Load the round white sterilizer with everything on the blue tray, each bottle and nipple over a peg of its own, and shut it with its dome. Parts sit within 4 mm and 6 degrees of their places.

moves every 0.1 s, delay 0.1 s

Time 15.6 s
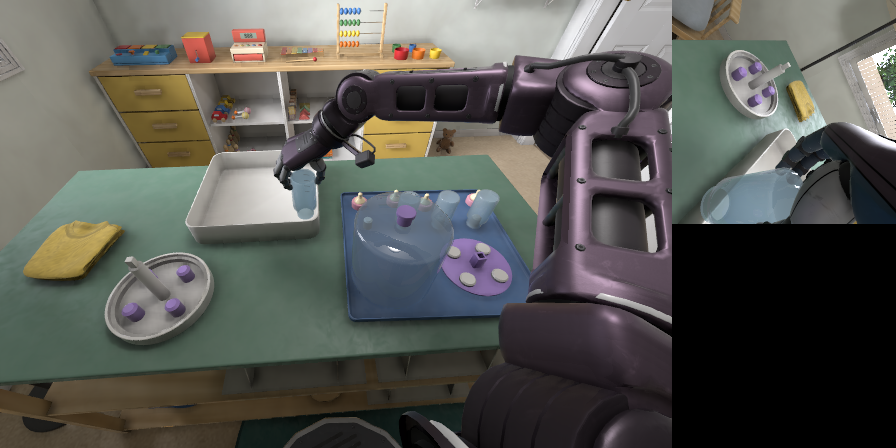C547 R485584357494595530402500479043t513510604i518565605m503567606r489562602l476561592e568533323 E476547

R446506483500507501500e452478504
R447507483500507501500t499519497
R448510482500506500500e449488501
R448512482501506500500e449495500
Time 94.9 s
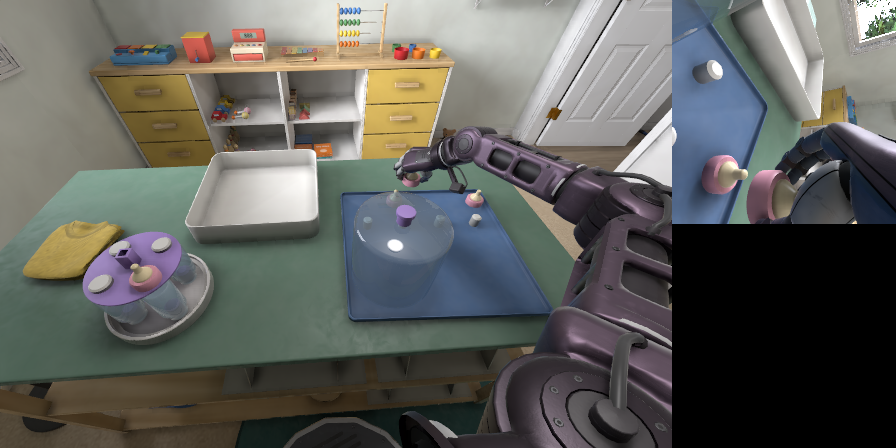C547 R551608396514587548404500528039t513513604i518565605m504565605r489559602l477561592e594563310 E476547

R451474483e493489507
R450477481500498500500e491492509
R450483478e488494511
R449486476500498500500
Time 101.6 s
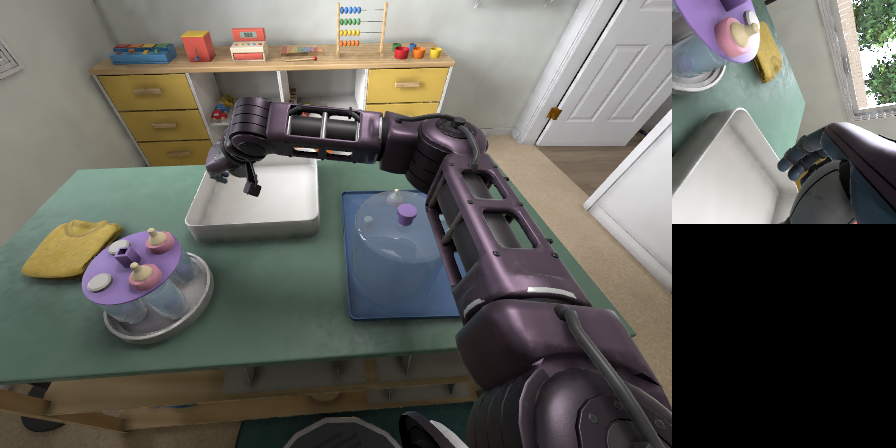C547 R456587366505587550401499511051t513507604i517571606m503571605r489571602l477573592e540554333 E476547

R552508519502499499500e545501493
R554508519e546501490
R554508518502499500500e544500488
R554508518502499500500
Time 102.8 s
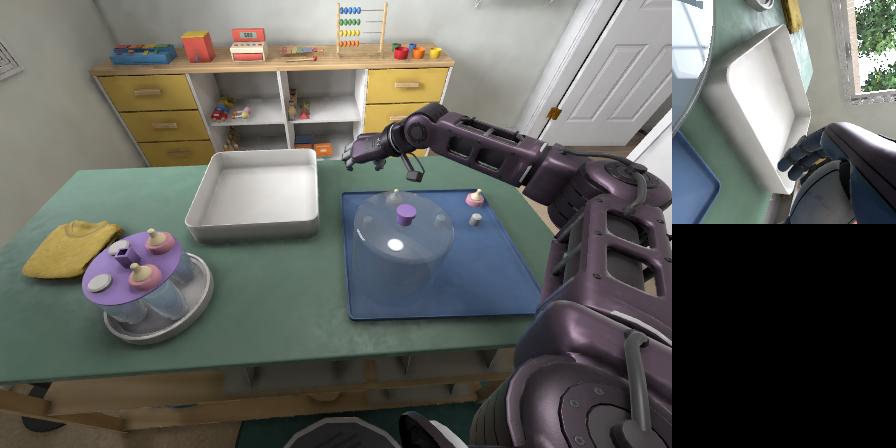C547 R523597390503583556400499506051t513507604i517571606m503571605r489571602l477573592e587560316 E476547

R550518519502499499500e508503493
R545526519e503507496
R533536516e497512501
R520544511502499499500e493517505
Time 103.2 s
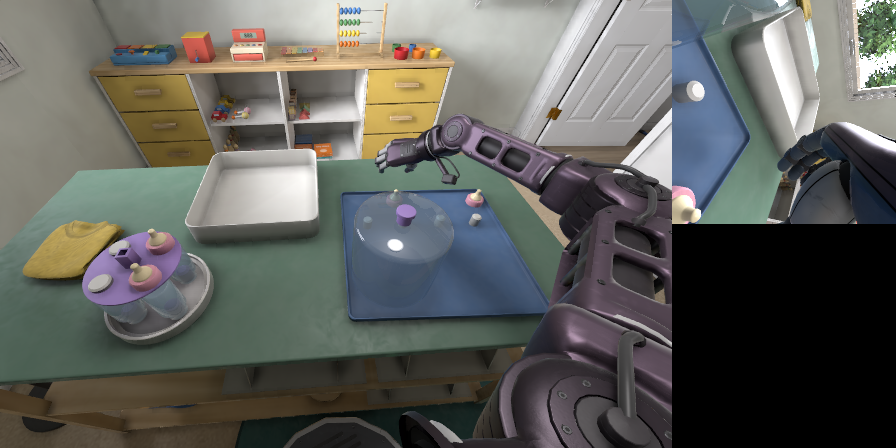C547 R543605398503582557400500505051t513507604i517571606m503571605r489571602l477573592e590562313 E476547

R509540506e493515504
R503531502
R500517500
hold
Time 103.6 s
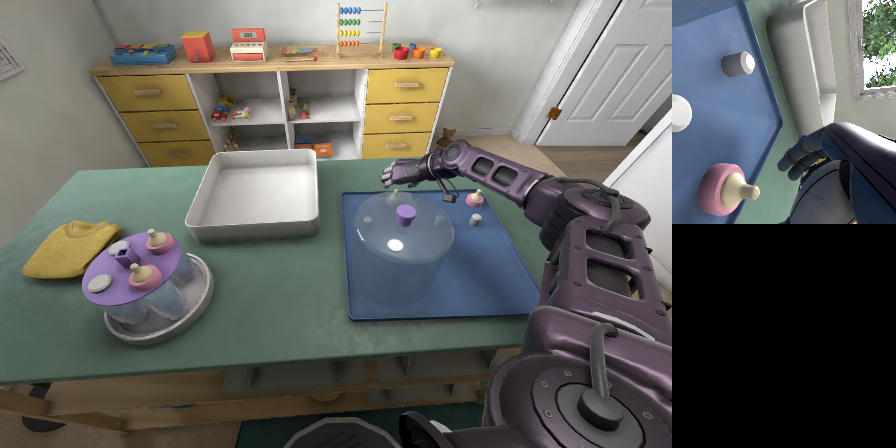C547 R546620400502581559400500504051t513507604i517571606m503571605r489571602l477573592e588569314 E476547

R499501499
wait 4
R499500499
hold
R499500499
hold
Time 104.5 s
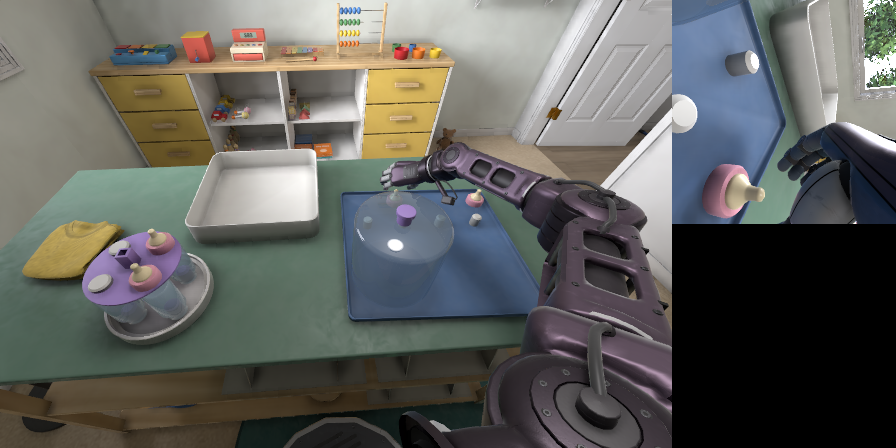C547 R546621400503581559400500504051t513507604i517571606m503571605r489571602l477573592e587570315 E476547

hold
R499513499
R499525499
R499529500
R500525500
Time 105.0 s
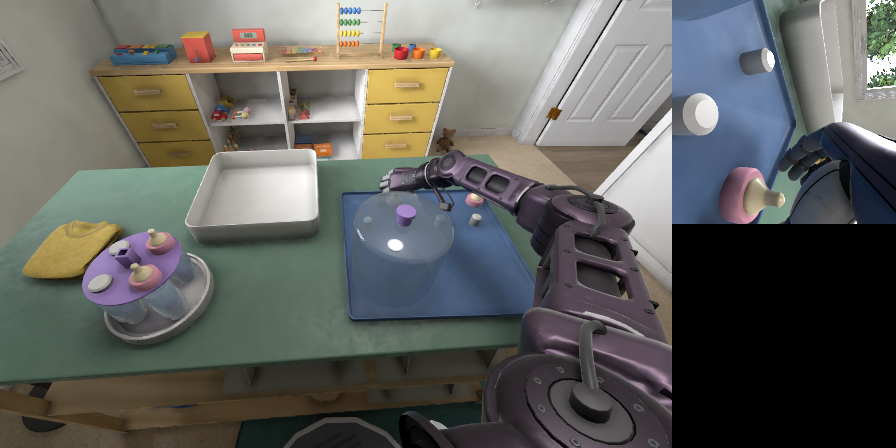C547 R546627400503581559400500504051t513507604i517571606m503571605r489571602l477573592e586572315 E476547

R500516499
hold
hold
hold
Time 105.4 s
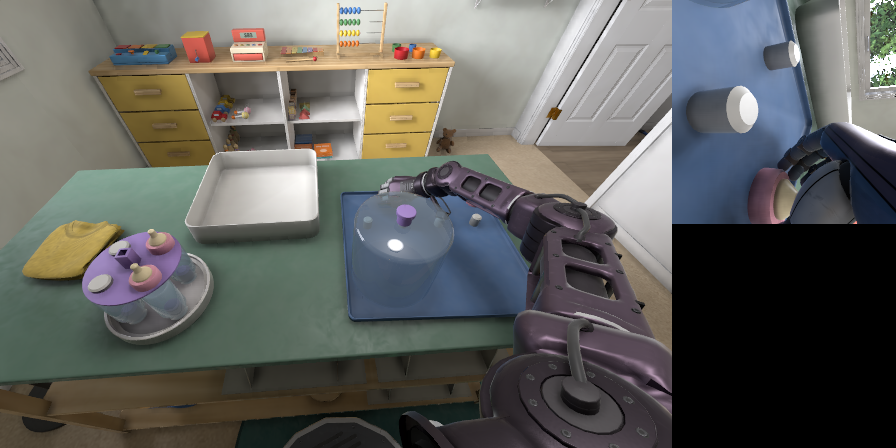C547 R546632400503581559400500504051t513507604i517571606m503571605r489571602l477573592e584576315 E476547

Rt500511500i500489500m500490500r500490500l500490500
Rt500505500i500499500m500499500r500495500l500495500
Rt500504500i500498499m500497500l500499499
Rt500502500i500496499r500495500l500496499
Rt500508499i500492499m500496500
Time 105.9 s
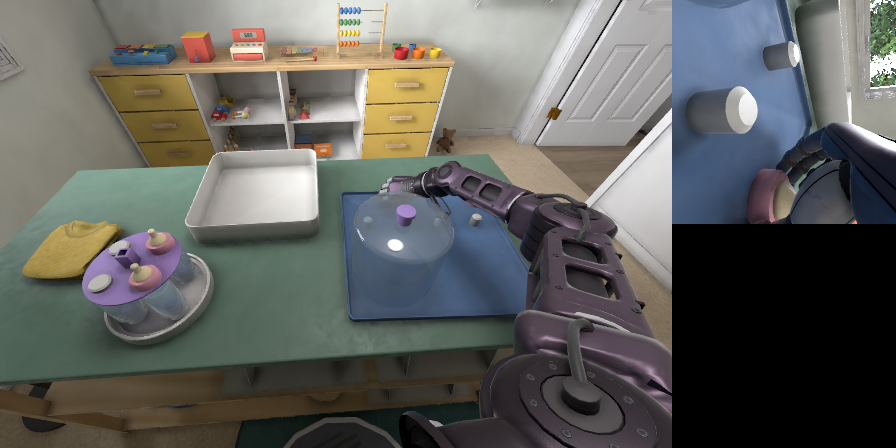C547 R546632400503581559400500504043t513512605i517568606m503567605r489565602l477567592e584576315 E476547

Rt501514498i500490499m500496499
Rt501516497
R499499499t501516497i500491499m500495499r500499500l500498500
R499495499t500510499i500493500m500496500r500499500
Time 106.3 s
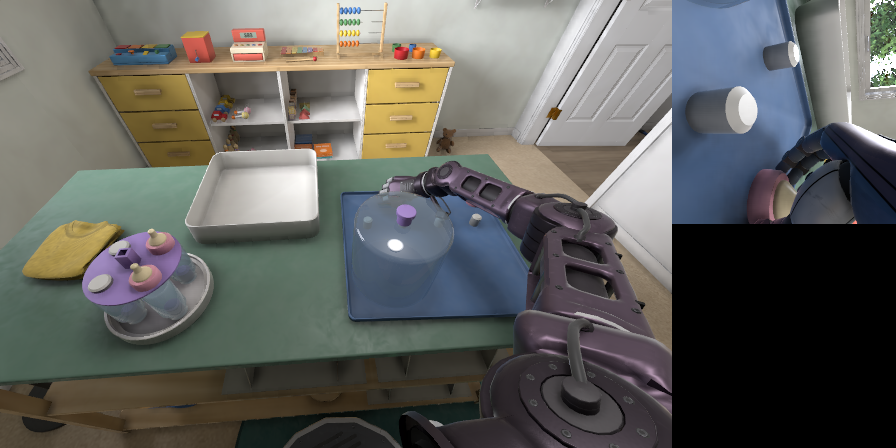C547 R546632400503581559400500504039t513513604i518565605m503566605r489560602l477562591e584576315 E476547

R500490500i499492499
R499481500
R497469499500499500500
R491458499500497500500
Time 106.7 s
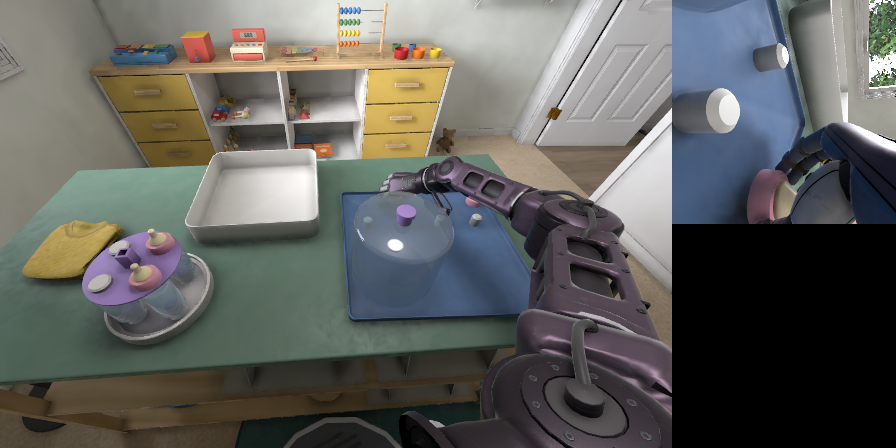C547 R546628400503581559400500504040t513513605i517565606m503566606r489559602l477560591e585574315 E476547

R483453498500495500500e503476503
R473454496500495500500
R464460493500495500500
R456468490500494501500
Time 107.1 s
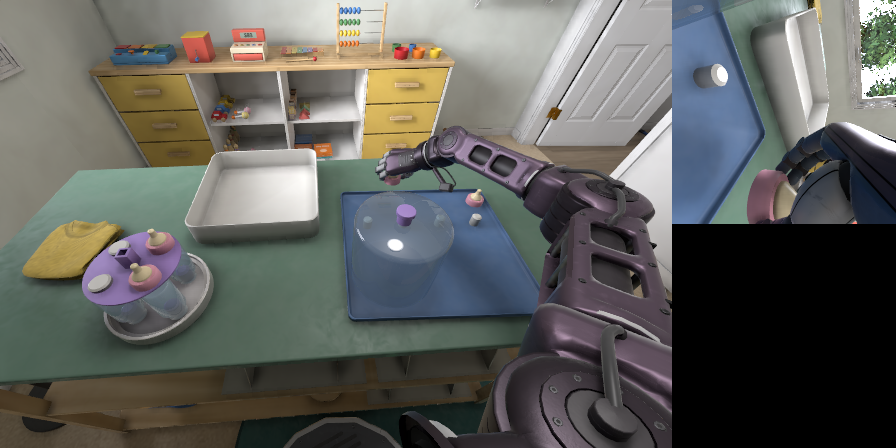C547 R540610400500581559400500499040t513513605i517565605m503565606r489559602l477560591e587565316 E476547

R452475487500494500500
R450480484500494500500
R449484481500493500500
R450486479500493501500e486491510
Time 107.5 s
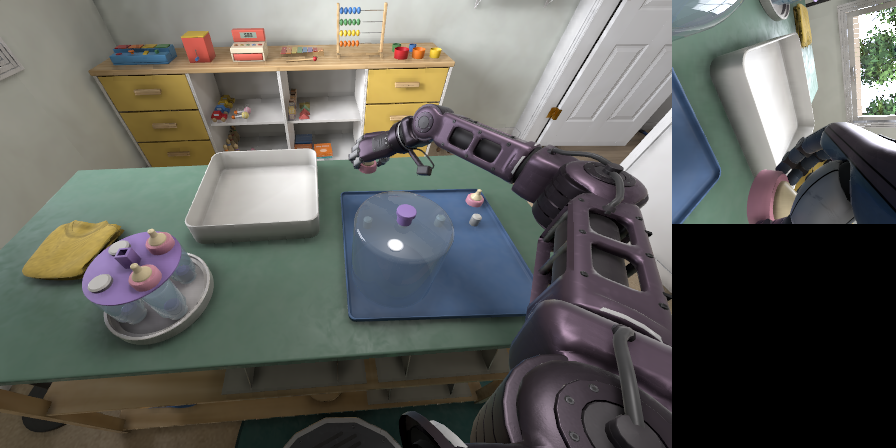C547 R521598395495581559400500491040t513513605i517565605m503565606r489559602l477560591e583561319 E476547

R450488477500492501500e485491510
R450489475500492500500e484490510
R451491474500492500500
R452491473500493500500
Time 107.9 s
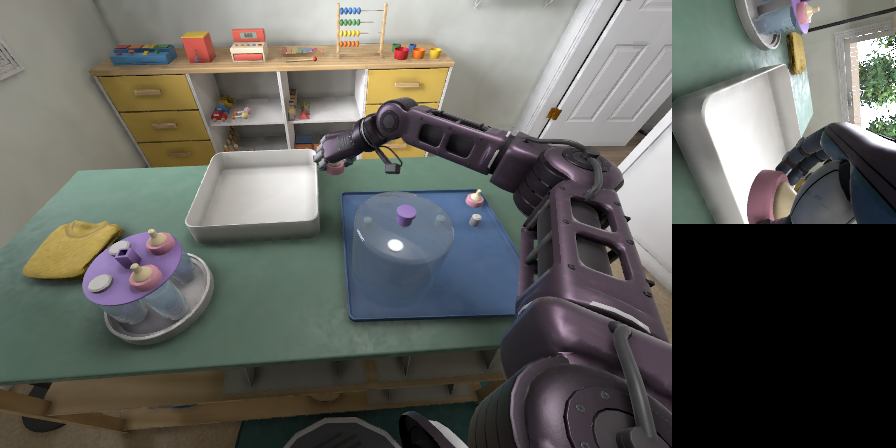C547 R500593386488581558402500480040t513513605i517565605m503565606r489559602l477560591e577558323 E476547

R452491471500492500500
R453492470500492500500
R453492469500492501500
R454492469500492501500e474491509
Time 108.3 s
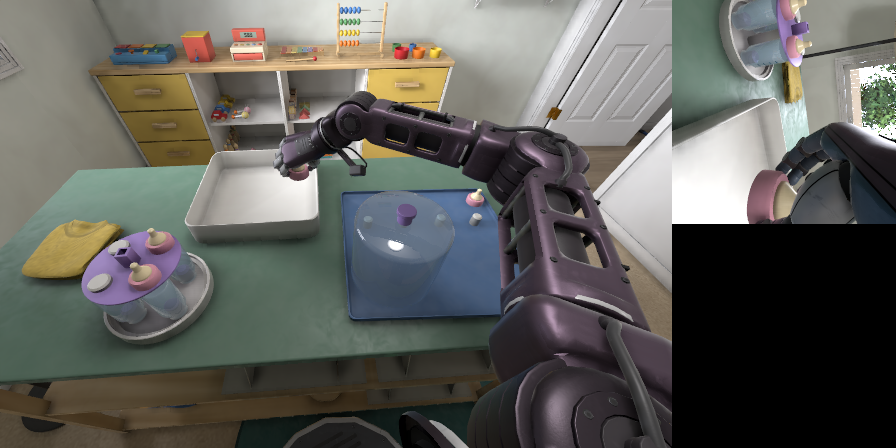C547 R480589374482581556405500469040t513513605i517565605m503565606r489559602l477560591e567556327 E476547

R454492468500492500500e470489509
R454493467500492500500e468489508
R455493466500492500500
R456493466500492500500
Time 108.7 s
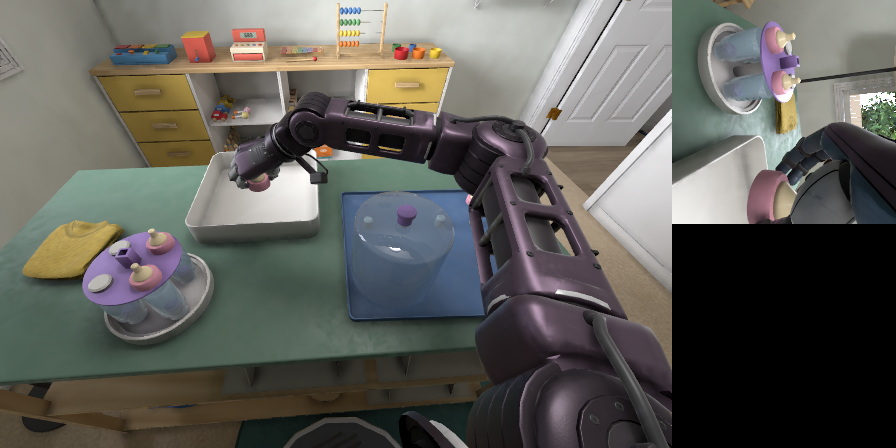C547 R461586361476581554409500459040t513513605i517565605m503565606r489559602l477560591e556553331 E476547

R456494465500493500500
R456494465500493501500
R456495465500493501500
R456496464500493500500e460492498
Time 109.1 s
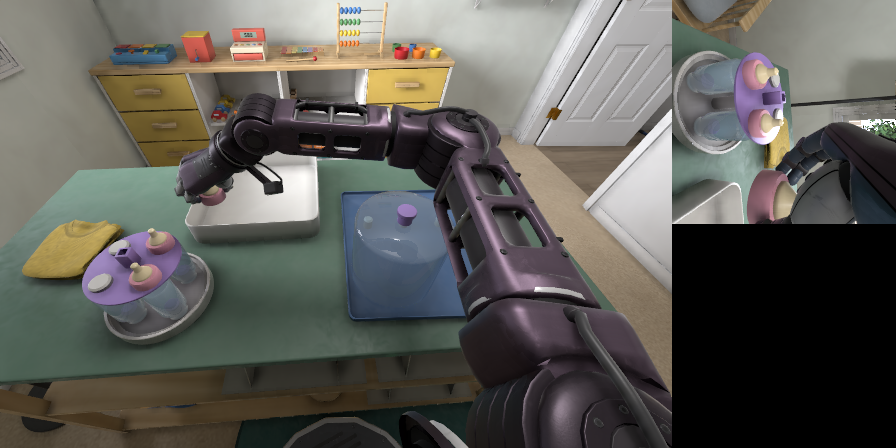C547 R443583347470581551414500450040t513513605i517565605m503565606r489559602l477560591e541552333 E476547

R457498464500493500500e458489495
R457499464500493500500e459492493
R457502463500494500500
R457505463500494501500
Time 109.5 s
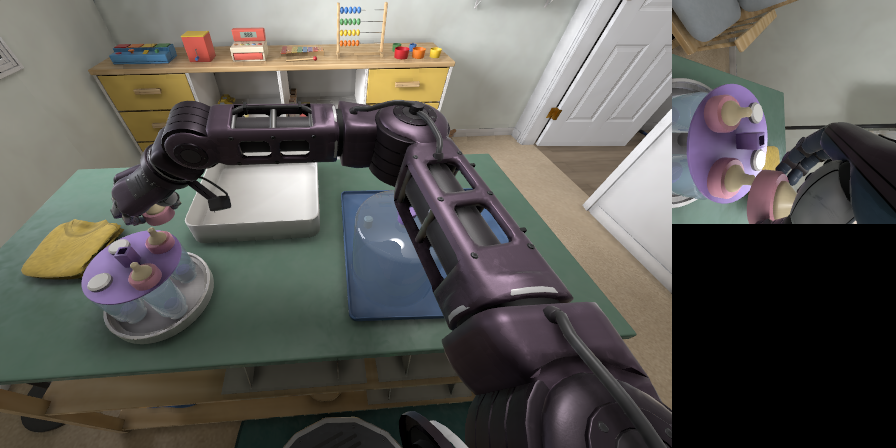C547 R426581333466581547419500441040t513513605i517565605m503565606r489559602l477560591e524549331 E476547

R458511464501494501500t501513498m501496499
R462518467501495501500t501514498i500492499
R467527471500496500500t501516497i500491498m500495498
R477531480500497500500
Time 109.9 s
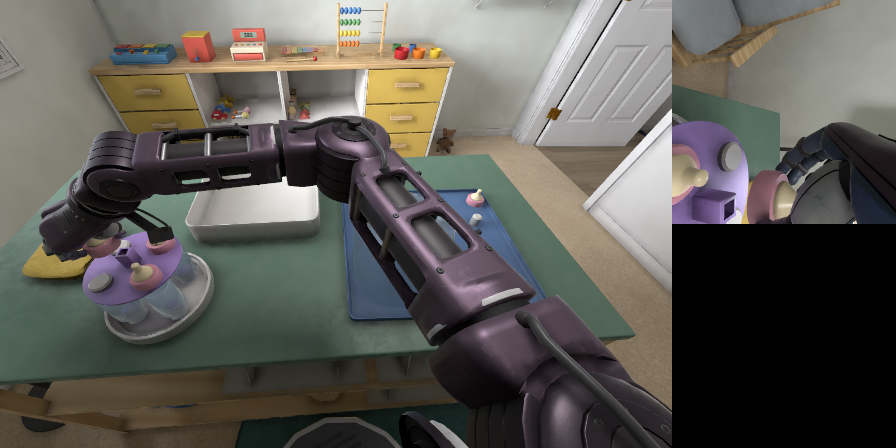C547 R408586318462581545424500435039t513513605i517565605m504565605r489559602l477560591e507552325 E476547

R488529489i500491499e488512493
R496521495500499501500e497505498
Re500500500
hold
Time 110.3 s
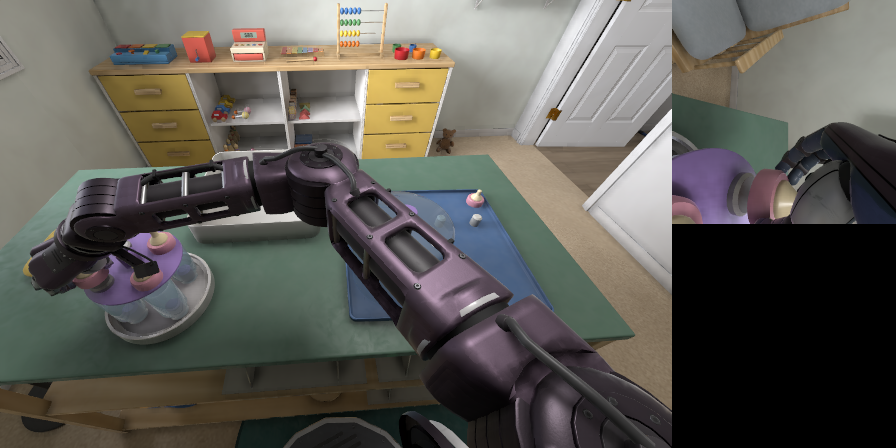C547 R402597313460581543426500433039t513514604i518565606m503565605r489559602l477560591e500558322 E476547

hold
hold
hold
Ri499489498m501497500
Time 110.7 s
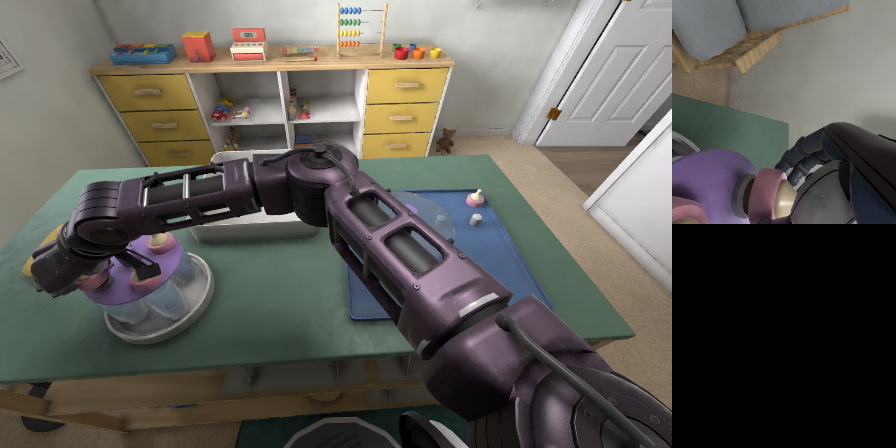C547 R402597312460581543426499433038t513514604i518566606m503564604r489559602l477560591e500558322 E476547

R501501500
hold
hold
hold
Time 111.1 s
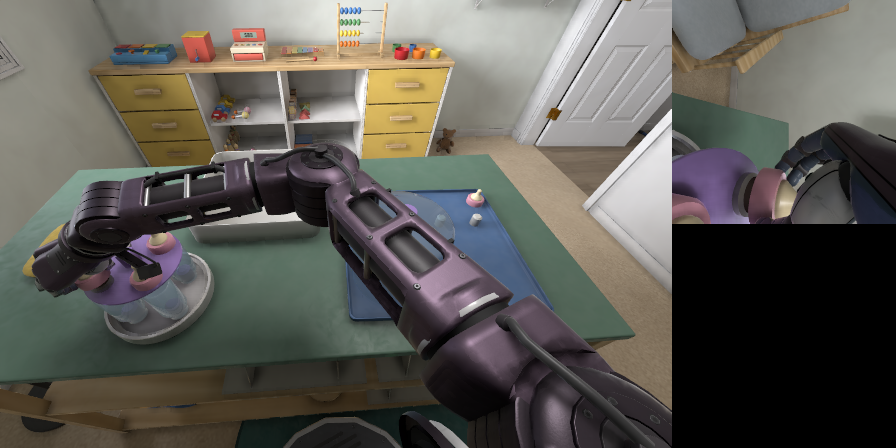C547 R402597313460581543426499433037t513514604i518566606m503564605r489559602l477560591e501558322 E476547

R501503498501500501500
R501506498502500502500
R501507499503500503500t502514498
R501506499503500504500
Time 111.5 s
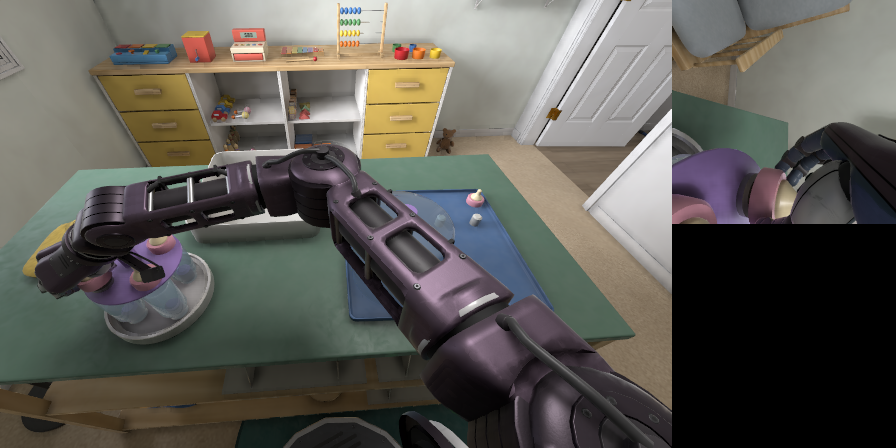C547 R402598313459579544426499433037t513514604i518566606m503564605r489559602l477560591e501559322 E476547

R501506498502500504500
R501506498502500503500
R501506498502500503500
R501506498502500503500
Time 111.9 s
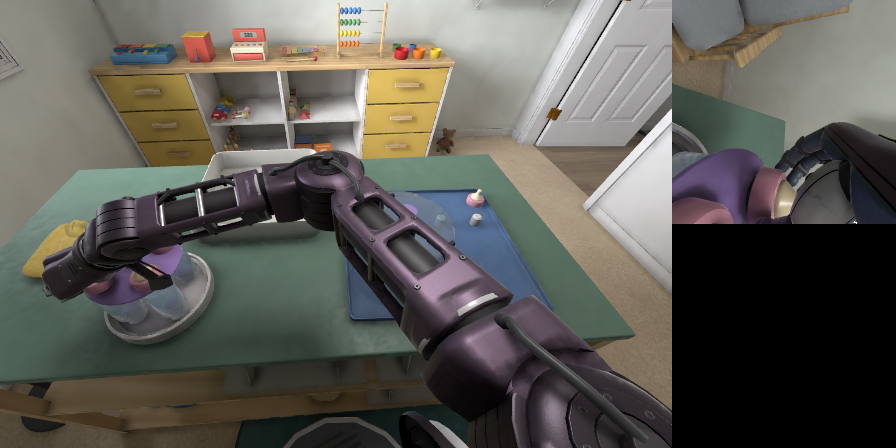C547 R403600312455576547426498433037t513514604i518566606m503564605r489559602l477560591e503561323 E476547

R501504499502500502500
R501502499501500501500
hold
hold
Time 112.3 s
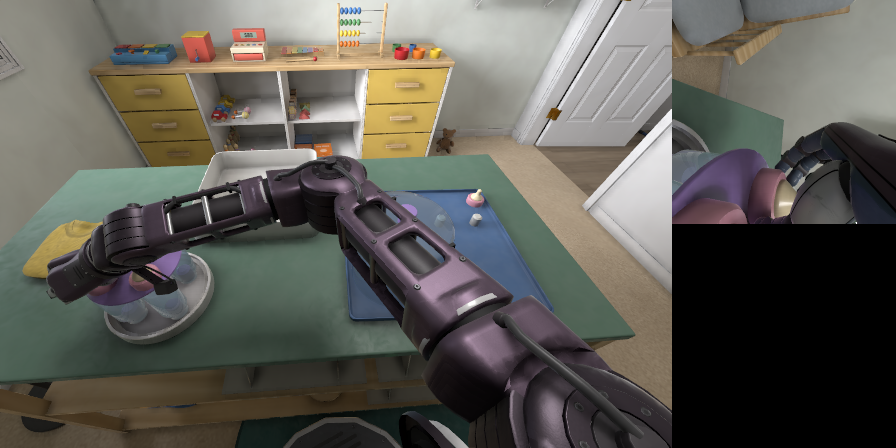C547 R403601312453574548426497432037t513514604i518566606m503564605r489559602l477560591e504563323 E476547

Rt501510499i498491499m500498500
Rt500503500i499497500m500499500
Rt500499500i500501500m500501500r500501500l500501500
Rt500497500i501503500m500504500r500504500l500504500
Rt500495500i501505500m500506500r500506500l500506500
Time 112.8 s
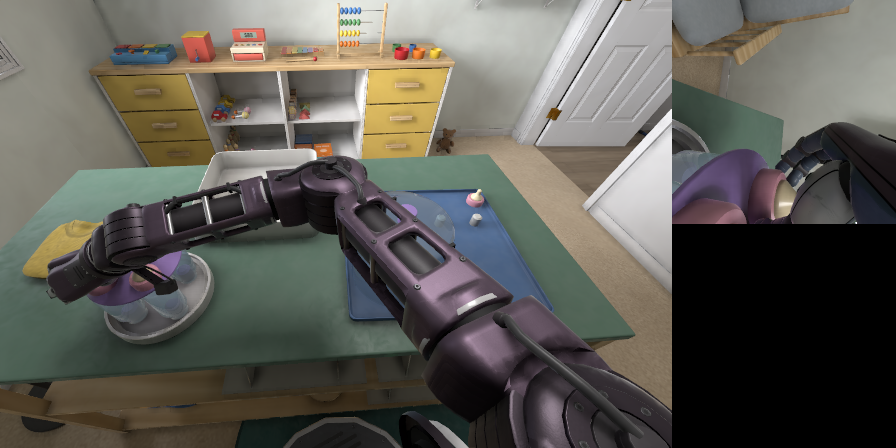C547 R403601312453574548426497432040t513513605i518567606m503564605r489560602l477561591e504563324 E476547

Rt500494500i500505500m500508501r500511500l500509500
Rt500496500i499502500m500505501
Rm500501500
R500499499l500502500
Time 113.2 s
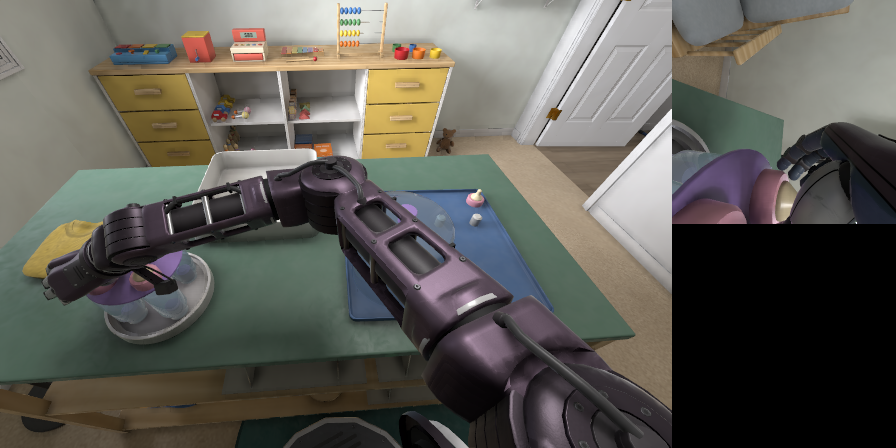C547 R403601312453574548426497432051t513508605i518572606m503572606r489570602l477570591e504563323 E476547

R500489499
R500477499l500501500
R502467500500501500500i500500499l500502500
R506464503500503500500
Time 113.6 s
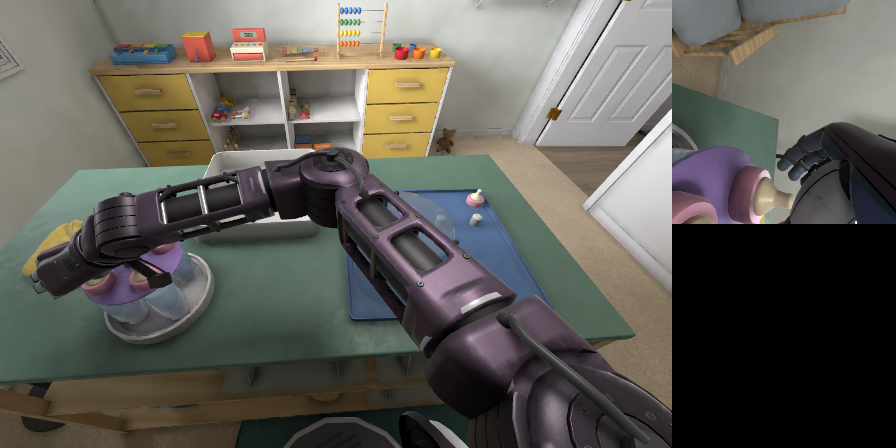C547 R403595312453574548426497433051t513507605i518571606m503571605r489571602l477572591e504560324 E476547

R520470513500505500500
R534482524500507500500
R544495529499509500500e542491515
R547505529499510500500
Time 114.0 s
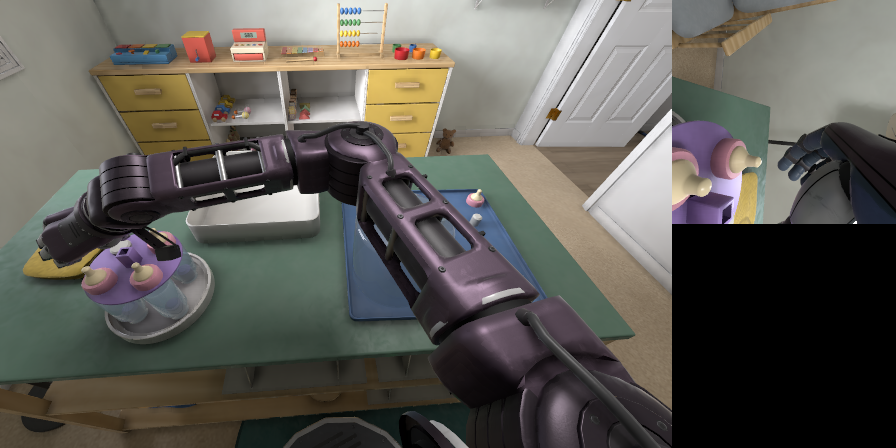C547 R413584320456574552421496439051t513507605i518571605m503571605r489571602l477573591e512553327 E476547

R549510528499511499500
R549511526499511499500
R550510525499512499500
R550508525499512499500
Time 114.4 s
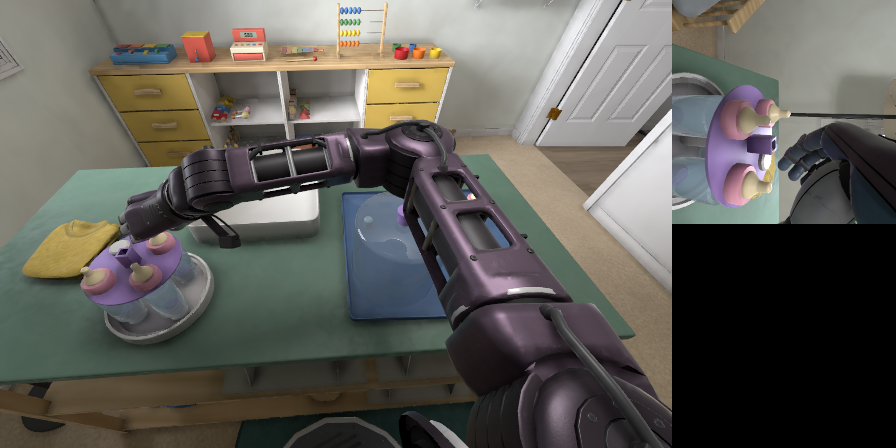C547 R433588332465575557413496452051t513507605i518571605m503571605r489571602l477573591e531555332 E476547

R550506524499513499500
R551505523500513500500
R551503522500513500500e546496493
R551502521499514499500
